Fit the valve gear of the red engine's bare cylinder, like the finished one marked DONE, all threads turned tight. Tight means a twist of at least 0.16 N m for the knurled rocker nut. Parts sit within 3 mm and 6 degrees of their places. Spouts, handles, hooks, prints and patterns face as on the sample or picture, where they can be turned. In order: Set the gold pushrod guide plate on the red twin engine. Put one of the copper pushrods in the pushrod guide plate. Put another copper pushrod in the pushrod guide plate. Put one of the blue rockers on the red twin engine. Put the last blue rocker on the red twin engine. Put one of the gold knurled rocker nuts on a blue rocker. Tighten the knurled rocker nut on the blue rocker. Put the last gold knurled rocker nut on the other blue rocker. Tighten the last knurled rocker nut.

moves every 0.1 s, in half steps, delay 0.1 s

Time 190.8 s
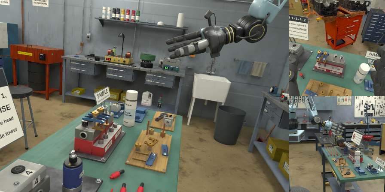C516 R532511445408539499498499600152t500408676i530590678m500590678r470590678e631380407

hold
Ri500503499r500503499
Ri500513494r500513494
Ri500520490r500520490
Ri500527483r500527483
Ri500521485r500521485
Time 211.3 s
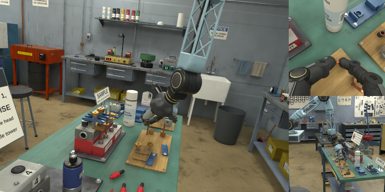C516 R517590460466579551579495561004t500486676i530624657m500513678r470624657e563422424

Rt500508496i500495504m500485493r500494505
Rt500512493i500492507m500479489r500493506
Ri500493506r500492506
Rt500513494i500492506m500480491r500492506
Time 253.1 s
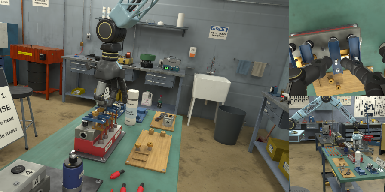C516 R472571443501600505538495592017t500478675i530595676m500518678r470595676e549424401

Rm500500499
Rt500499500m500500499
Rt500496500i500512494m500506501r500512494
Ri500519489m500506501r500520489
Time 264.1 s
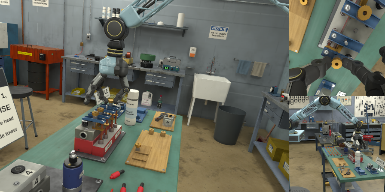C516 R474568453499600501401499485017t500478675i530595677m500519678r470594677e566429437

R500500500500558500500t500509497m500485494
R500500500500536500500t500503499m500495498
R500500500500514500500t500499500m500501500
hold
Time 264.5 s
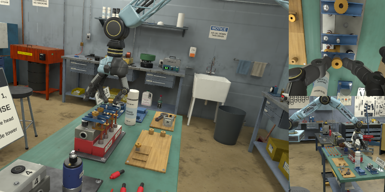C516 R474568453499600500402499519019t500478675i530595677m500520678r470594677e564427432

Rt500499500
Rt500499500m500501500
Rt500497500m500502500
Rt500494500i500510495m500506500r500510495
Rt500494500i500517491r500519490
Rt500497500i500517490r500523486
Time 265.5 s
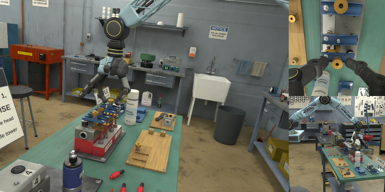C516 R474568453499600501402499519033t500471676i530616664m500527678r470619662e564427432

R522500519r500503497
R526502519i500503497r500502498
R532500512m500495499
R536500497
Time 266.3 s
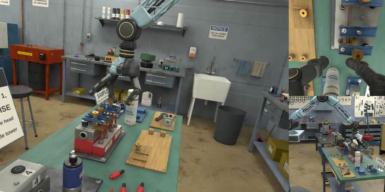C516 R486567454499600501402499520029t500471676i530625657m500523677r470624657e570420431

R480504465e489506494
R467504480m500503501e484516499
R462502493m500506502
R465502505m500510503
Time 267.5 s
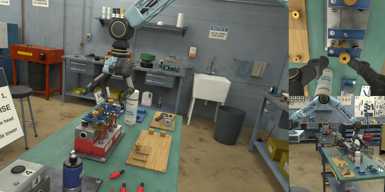C516 R479568456499600501402499519039t500471676i530625657m500533679r470624657e567426434

R534500482m500492498
R528500470m500490498
R515500460m500491498
R493502457m500493499
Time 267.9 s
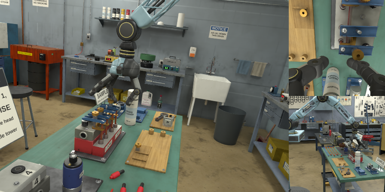C516 R486567454499600501402499521031t500471676i530625657m500525677r470624657e570420432

R477504464m500499500
R466502478m500503501
R461502492m500507502
R462502504m500510503
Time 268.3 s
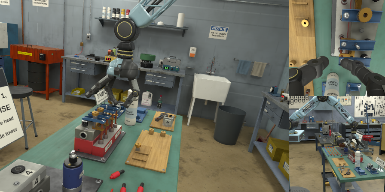C516 R483568448499600501402499520023t500471676i530625657m500517675r470624657e568421429

R467502515m500513504
R478502528m500514504
R491502537m500512503
R505502540m500508502
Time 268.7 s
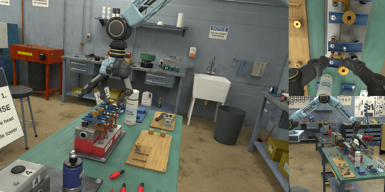C516 R476568449500600501402499519031t500471676i530625657m500526678r470624657e564425430

R516502530
R523498516m500500499
R528498507m500495499
R533500496m500493498
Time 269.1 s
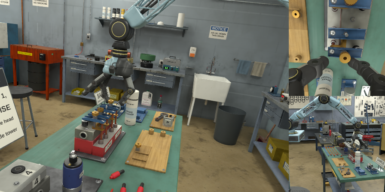C516 R479568456499600501402499519039t500471676i530625657m500534680r470624657e566425433

R534502484m500491498
R528500470m500489498
R515500460m500489498e507486492
R494502454m500491498
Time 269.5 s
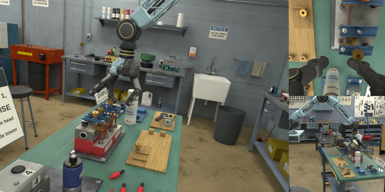C516 R486568455499600501402499521036t500471676i530625657m500530678r470624657e570421432

R477502464
R467502480m500502501
R461502492m500506502
R465502505m500509503
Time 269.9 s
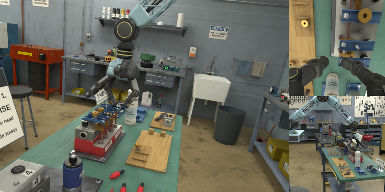C516 R483568448499600501402499519023t500471676i530625657m500517675r470624657e568421430

R466502518m500511503
R472504530m500512503
R476504538m500510502
R484504527m500507501
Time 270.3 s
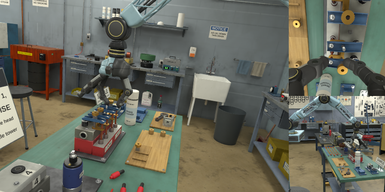C516 R476568450500600501402499519031t500471676i530625657m500525678r470624657e564426431

Rm500501500
R499500498m500497499
hold
R501500502
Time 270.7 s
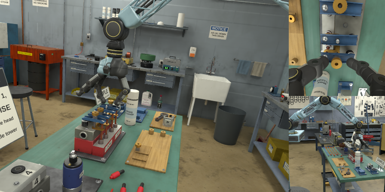C516 R474568453500600500402499519035t500471676i530625657m500530678r470624657e563428432

hold
Rm500499500
R500498500
hold
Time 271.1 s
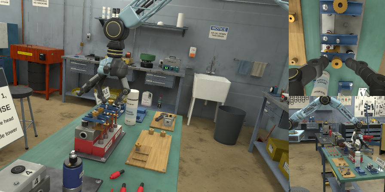C516 R474568453499600501402499519033t500471676i530625657m500527678r470624657e563428432

hold
hold
R508500498
R517500499
R522498510
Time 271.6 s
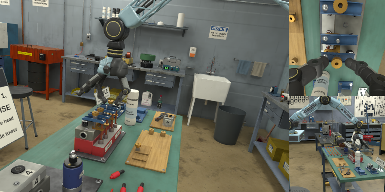C516 R475568453499600501402499519033t500471676i530625657m500527678r470624657e564427432

R520498519
R524500520
R532500512m500495499
R538500496
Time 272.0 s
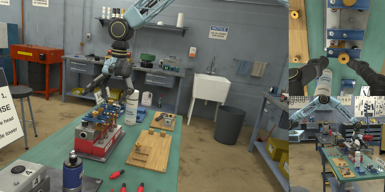C516 R478568456499600501402499519037t500471676i530625657m500531679r470624657e566426433

R536502483m500492499
R528502470m500491498
R516500459m500491498
R498502457m500495499
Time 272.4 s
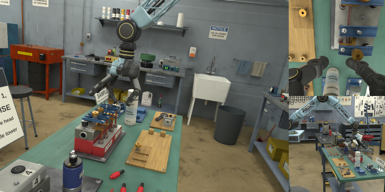C516 R486568454499600501402499521029t500471676i530625657m500524677r470624657e570420432

R478502466m500500501
R467502482m500503501
R462502493m500506502
R462502504m500510503
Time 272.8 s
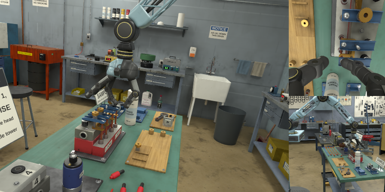C516 R483568448499600501402499519023t500471676i530625657m500517676r470624657e567421429

R466502518m500513503
R479502530m500514503
R491502537m500512503
R506502537m500508502
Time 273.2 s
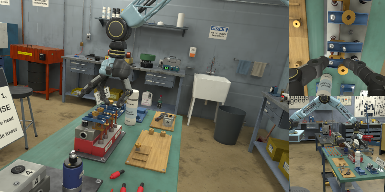C516 R476568449500600501402499519031t500471676i530625657m500526678r470624657e564425430

R516502530m500502500
R524498518m500496499e519494518
R527496512500500500500m500495499e521488512
R528484509m500494499
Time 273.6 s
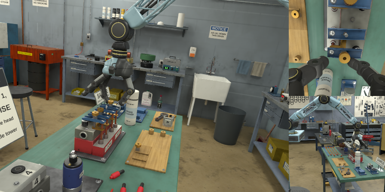C516 R479568456499600501402499519038t500471676i530625657m500533679r470624657e566426434

R519472502500494500500m500492498
R488470492500468500500m500493498
R459480484499438498500
R454498482499420498500m500501500
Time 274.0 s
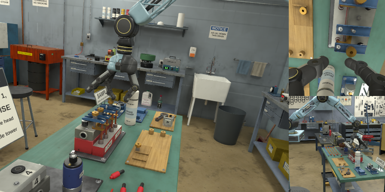C516 R481564457499600501400499510032t500471676i530625657m500526678r470624657e570423434

R465510486500414500500m500502501
R481520493500420500500
R493526499500432500500
R498524501500452500500e505522526
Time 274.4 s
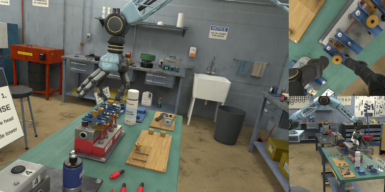C516 R474566453500600500416500446032t500471676i530625657m500527678r470624657e568431441

R502516499501470502500e505516520
R503508501501484502500
hold
R500500500
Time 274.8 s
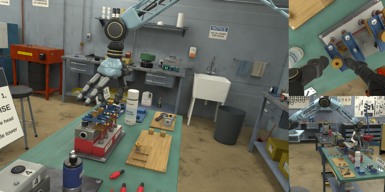C516 R474569454499600500428500430033t500471676i530625657m500527678r470624657e569433443

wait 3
R499498498t500501500m500499500
Rm500498500
R499498498t500505500m500495500
Rm500495500
